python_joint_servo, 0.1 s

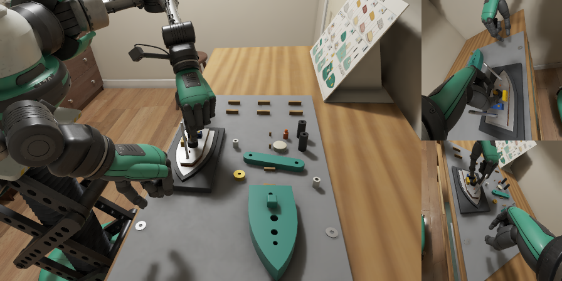R joints 96 82 -88 128 92 -54 -2, 428 -201 92, -1 0 -100, 67 74 0, 7, tips 15 31 124, 15 63 125, 7 43 74, -10 40 66, -22 40 59. L joints 105 48 -101 117 88 -41 11, 447 8 77, -3 -10 -99, -49 87 -7, 10, tips 15 -29 124, 15 -65 126, 7 -44 72, -10 -40 64, -21 -39 58. Torso joints 229. Base. Camera 615 -492 442, -19 78 -60, 98 18 -9
right.servo_j([1.680, 1.428, -1.530, 2.237, 1.598, -0.937, -0.028])
right.gripper.move(0.007)
right.move_thumb(0.015, 0.031, 0.124)
right.move_index(0.015, 0.063, 0.125)
right.move_middle(0.007, 0.043, 0.074)
right.move_ring(-0.010, 0.040, 0.066)
right.move_little(-0.022, 0.040, 0.059)
left.servo_j([1.825, 0.835, -1.762, 2.041, 1.534, -0.718, 0.197])
left.gripper.move(0.010)
left.move_thumb(0.015, -0.029, 0.124)
left.move_index(0.015, -0.065, 0.126)
left.move_middle(0.007, -0.044, 0.072)
left.move_ring(-0.010, -0.040, 0.064)
left.move_little(-0.021, -0.039, 0.058)
torso.move(0.229)
base.move(0.000, 0.000, 0.000)

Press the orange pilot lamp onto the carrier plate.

right.servo_j([1.678, 1.428, -1.532, 2.235, 1.596, -0.935, -0.029])
right.move_index(0.015, 0.064, 0.125)
right.move_ring(-0.010, 0.040, 0.065)
right.move_little(-0.021, 0.040, 0.059)
left.servo_j([1.887, 0.836, -1.729, 2.028, 1.625, -0.774, 0.178])
left.move_index(0.015, -0.065, 0.125)
left.move_middle(0.007, -0.044, 0.073)
left.move_ring(-0.010, -0.040, 0.065)
left.move_little(-0.021, -0.039, 0.059)
torso.move(0.230)
